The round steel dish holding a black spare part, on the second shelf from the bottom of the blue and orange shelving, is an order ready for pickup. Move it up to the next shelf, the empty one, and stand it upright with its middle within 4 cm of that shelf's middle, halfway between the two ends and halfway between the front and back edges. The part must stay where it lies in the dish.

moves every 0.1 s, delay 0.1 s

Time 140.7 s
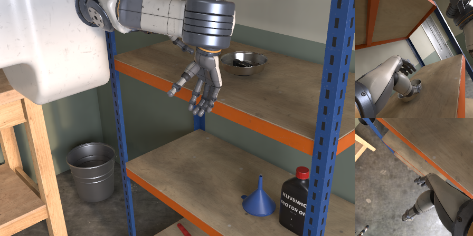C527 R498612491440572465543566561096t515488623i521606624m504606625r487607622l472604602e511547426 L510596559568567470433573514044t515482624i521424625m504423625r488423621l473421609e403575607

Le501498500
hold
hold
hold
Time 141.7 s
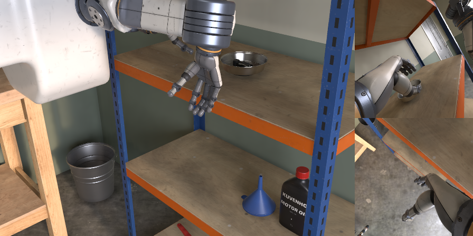C527 R498612491440572465543566561096t515488623i521606624m504606625r487607622l472604602e511547426 L510596558567567470434573515044t515482624i521424625m504423625r488423621l473421609e403574608

done
